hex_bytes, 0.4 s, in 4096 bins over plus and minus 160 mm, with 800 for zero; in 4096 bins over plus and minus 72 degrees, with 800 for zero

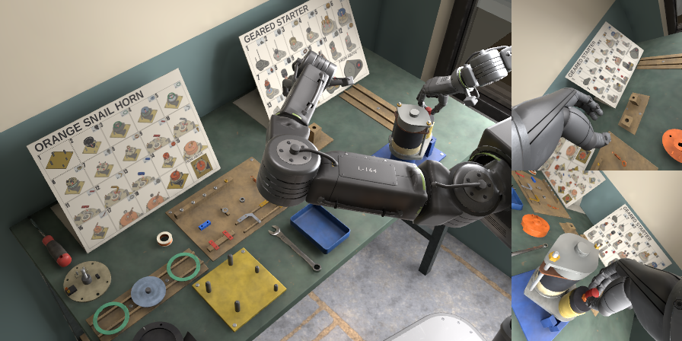R 449 1007 1120, -1 100 7, -88 -4 48, 9, tips 13 29 104, 20 51 105, 5 50 105, -9 36 47, -18 35 43. L 102 891 1009, 0 100 0, 24 0 -97, 30, tips 13 -18 105, 20 -60 105, 6 -61 106, -8 -34 56, -18 -33 50. Base. Camera 1164, -1 74 67, 100 1 0

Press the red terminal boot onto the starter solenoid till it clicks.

8007FE81F800800800FFF800800800800800800800800800800800800800800800800800800800800800A1F800800800800800800800800800800800800800800800800800800
